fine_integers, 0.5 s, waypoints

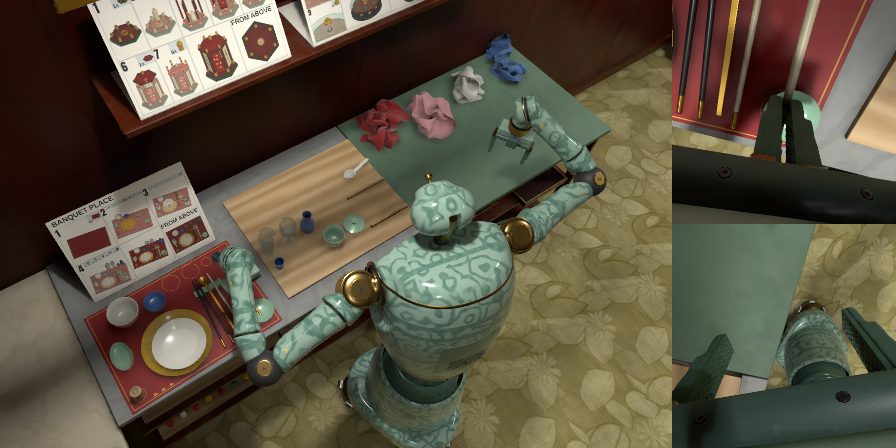R 413 -416 233, 1 0 -100, -76 -66 -1, 99. L 301 522 99, 5 1 -100, 32 -95 1, 6. Base. Camera -455 572 1627, 49 -22 -84, -36 -93 3
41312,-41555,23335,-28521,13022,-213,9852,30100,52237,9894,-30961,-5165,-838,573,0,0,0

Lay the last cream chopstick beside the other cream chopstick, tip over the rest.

41319,-41554,23339,-28530,13020,-221,9852,29126,55087,4276,-30866,-5157,-927,0,-5,1,-5
